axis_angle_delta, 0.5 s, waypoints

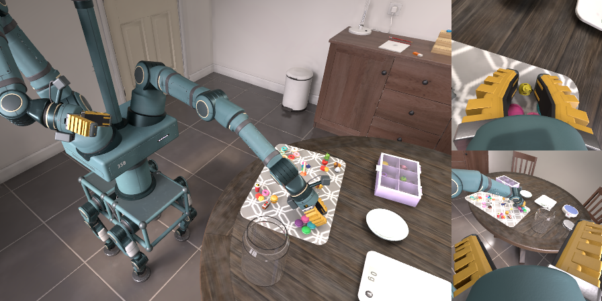R 400 -250 375, 77 59 -25, 64 -66 40, 87. L 877 119 24, 69 16 -71, 33 -94 11, 24. Camera 1011 -556 784, -48 62 -62, 79 61 0

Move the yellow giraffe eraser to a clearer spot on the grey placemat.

right position: 0.0 0.0 0.0
left position: 0.1 0.0 -0.4; rotation: 0.12 -0.26 0.96 0.5; gripper: 1.4
